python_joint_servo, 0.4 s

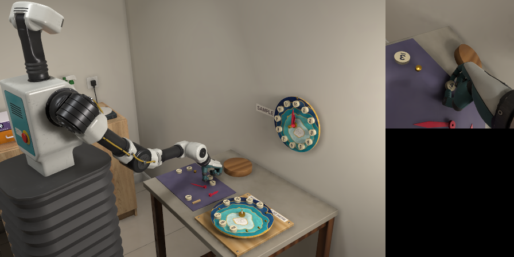R joints 35 -7 43 -10 -42 7, 627 -160 801, 0 0 -100, 100 1 0, 12, tips 17 27 106, 18 64 107, 6 43 71, -9 40 63, -21 39 57. Torso joints 439. Base. Camera -478 -1153 1729, 65 64 -41, 69 -72 -4
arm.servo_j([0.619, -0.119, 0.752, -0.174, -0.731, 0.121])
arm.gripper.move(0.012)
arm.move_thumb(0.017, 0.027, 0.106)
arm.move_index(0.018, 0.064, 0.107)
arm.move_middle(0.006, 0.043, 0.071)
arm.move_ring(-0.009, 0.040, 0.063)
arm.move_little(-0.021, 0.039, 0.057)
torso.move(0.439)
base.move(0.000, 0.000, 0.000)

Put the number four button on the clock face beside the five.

arm.servo_j([0.487, -0.051, 1.105, -0.051, -0.942, 0.011])
arm.gripper.move(0.000)
arm.move_thumb(0.018, 0.038, 0.102)
arm.move_index(0.020, 0.052, 0.102)
arm.move_middle(0.006, 0.043, 0.067)
arm.move_ring(-0.010, 0.040, 0.058)
arm.move_little(-0.021, 0.040, 0.054)
